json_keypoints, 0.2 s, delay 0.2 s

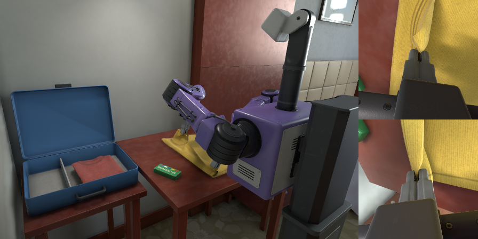R 259 91 102, 0 57 -82, 0 -82 -57, 5. L 554 46 143, 0 33 -95, 1 -95 -33, 4. Base. Camera -354 710 587, 78 -54 -32, -56 -83 4
{"right": {"points": [259.6, 22.8, 201.0, 259.1, 101.5, 109.5, 259.2, 80.7, 95.1]}, "left": {"points": [554.2, 7.0, 256.1, 553.8, 35.0, 138.9, 553.6, 57.4, 146.6]}, "base": [0.0, 0.0, 0.000]}

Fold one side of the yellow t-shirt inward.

{"right": {"points": [258.5, 1.2, 182.6, 258.2, 91.3, 102.1, 258.4, 71.1, 84.1]}, "left": {"points": [553.9, -32.2, 215.9, 554.0, 5.7, 101.5, 553.9, 25.5, 110.1]}, "base": [0.2, 0.0, 0.000]}
